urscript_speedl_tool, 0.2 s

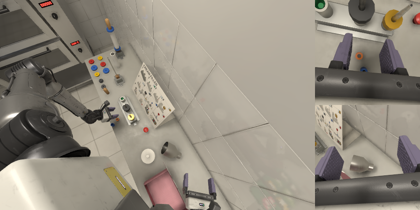R 174 615 -101, 16 35 92, 98 0 -18, 94. L -301 842 269, 59 72 36, 51 1 -86, 48. Base. Head 45 69. Camera 1009, 0 93 36, 100 0 0

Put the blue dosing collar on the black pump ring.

speedl(in_tool([0.000, 0.000, 0.000, 0.00, 0.00, 0.00]), a=5) # right
rq_move(0) # right
speedl(in_tool([-0.070, 0.008, -0.017, 0.50, -0.01, -0.51]), a=5) # left
rq_move(125) # left
set_base([0.000, 0.000, 0.00])
set_head([0.00, 0.00])
